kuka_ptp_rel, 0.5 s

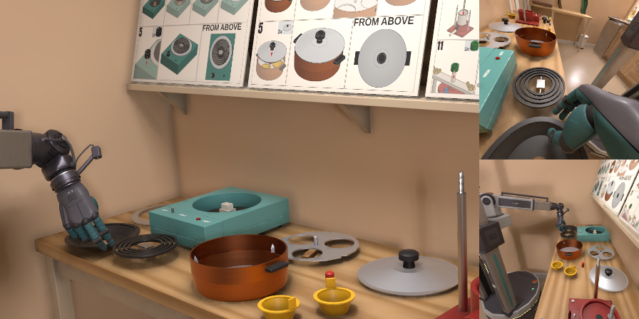R joints 45 77 132 -31 -88 155, 390 -503 35, 14 -40 -90, -97 11 -20, 25, tips 15 27 122, 24 68 123, 6 67 123, -9 31 78, -18 32 71. Torso joints 706. Base. Camera -1129 -259 520, 91 -34 -22, -36 -93 -8

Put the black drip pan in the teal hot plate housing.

PTP_REL {A1 0.01, A2 -1.02, A3 2.7, A4 -0.02, A5 0.88, A6 0.52}
GRIP(23.8)
SET_thumb({thumb_x 0.0, thumb_y 2.5, thumb_z 0.0})
SET_index({index_x 0.0, index_y -1.1, index_z -0.1})
